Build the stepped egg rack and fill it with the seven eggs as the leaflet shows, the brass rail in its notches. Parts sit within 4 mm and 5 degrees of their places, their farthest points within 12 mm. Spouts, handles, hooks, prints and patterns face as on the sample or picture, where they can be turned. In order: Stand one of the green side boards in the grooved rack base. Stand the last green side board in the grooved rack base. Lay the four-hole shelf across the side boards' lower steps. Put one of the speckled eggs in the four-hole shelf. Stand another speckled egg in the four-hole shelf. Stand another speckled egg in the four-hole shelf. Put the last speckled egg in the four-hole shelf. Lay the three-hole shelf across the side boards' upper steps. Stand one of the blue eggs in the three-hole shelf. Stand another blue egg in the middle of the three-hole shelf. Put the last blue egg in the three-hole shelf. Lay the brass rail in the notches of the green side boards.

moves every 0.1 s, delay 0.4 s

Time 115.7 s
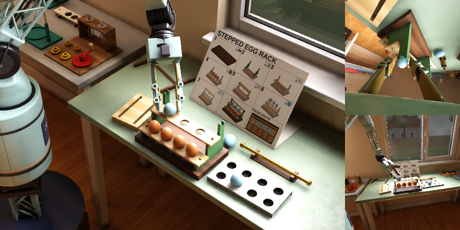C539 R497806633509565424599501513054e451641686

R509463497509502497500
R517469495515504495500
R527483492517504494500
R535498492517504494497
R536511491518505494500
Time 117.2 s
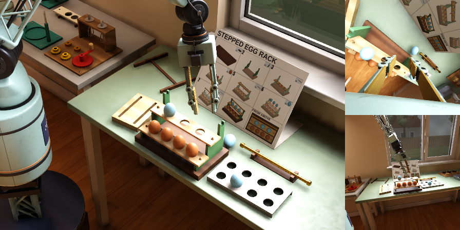C539 R529801624515596475597481486051e440630650

R521521495512504497500
R516518496509503498500
R510514498
R504510499
R500504501
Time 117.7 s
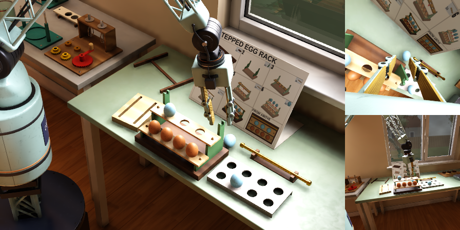C539 R543811620518598500594482472051e451639636

R499502501
hold
hold
hold
hold
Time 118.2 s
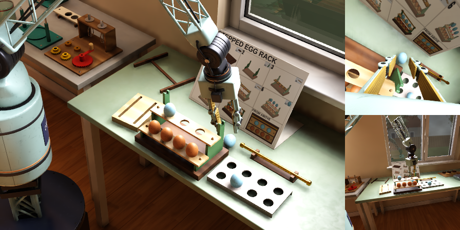C539 R548817619520598507593483469051e456645631

hold
R501504500
R502510499
R503519499
R504525498
R505526498
R504522499
